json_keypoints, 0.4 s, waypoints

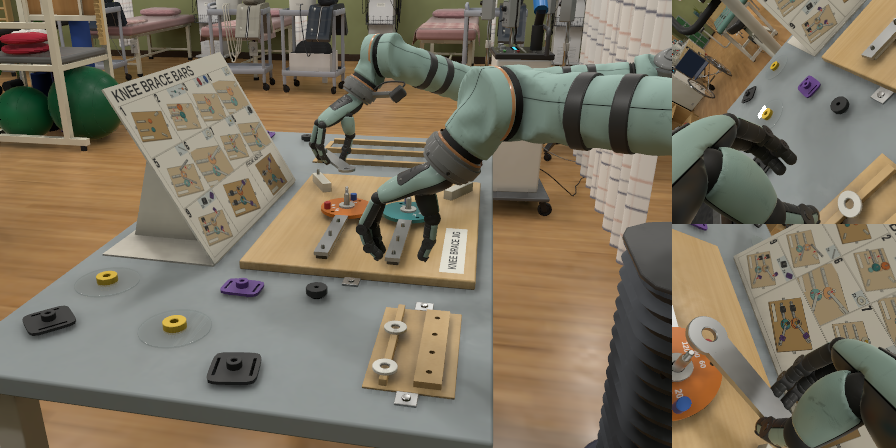R 741 -41 98, 2 -4 -100, 87 50 0, 18, tips 13 24 104, 18 54 105, 3 54 106. L 562 397 120, 0 0 -100, -100 1 0, 38, tips 13 -14 105, 21 -64 105, 6 -65 106. Base. Camera 481 1092 432, 21 -90 -37, -98 -22 -1
{"right": {"points": [739.5, -36.4, 217.5, 725.0, -50.1, 97.7, 757.6, -31.2, 97.5], "thumb": [13.0, 24.0, 104.3], "index": [18.2, 54.2, 104.7], "middle": [3.4, 54.2, 105.9]}, "left": {"points": [562.2, 397.3, 239.9, 533.4, 397.6, 119.9, 591.3, 397.3, 120.0], "thumb": [12.7, -14.0, 104.7], "index": [20.5, -64.0, 105.5], "middle": [5.6, -65.0, 105.6]}, "base": [0.0, 0.0, 0.000]}

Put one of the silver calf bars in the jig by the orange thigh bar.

{"right": {"points": [740.7, -36.5, 209.5, 732.9, -46.2, 89.6, 753.5, -34.3, 89.6], "thumb": [13.6, 34.2, 101.6], "index": [17.8, 48.8, 103.2], "middle": [3.9, 50.3, 103.5]}, "left": {"points": [562.3, 396.4, 240.2, 533.7, 396.8, 120.2, 591.3, 396.4, 120.3], "thumb": [12.8, -13.6, 104.7], "index": [20.5, -64.1, 105.4], "middle": [5.6, -65.1, 105.6]}, "base": [-0.6, 0.2, 0.000]}
